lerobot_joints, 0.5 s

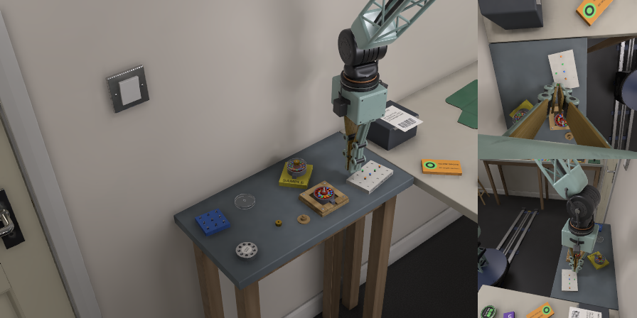R joints 16 55 83 0 41 -95, 900 -255 61, 1 0 -100, -98 20 -1, 4. Torso joints 161. Camera 70 636 990, 67 -43 -60, -58 -81 -7
{"j1.pos": 16.5, "j2.pos": 55.2, "j3.pos": 83.3, "j4.pos": 0.4, "j5.pos": 41.1, "j6.pos": -95.4, "grip.pos": 2, "t1.pos": 160.8}

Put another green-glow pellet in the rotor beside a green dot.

{"j1.pos": 11.1, "j2.pos": 52.7, "j3.pos": 86.5, "j4.pos": -0.2, "j5.pos": 40.9, "j6.pos": -85.4, "grip.pos": 0, "t1.pos": 160.8}
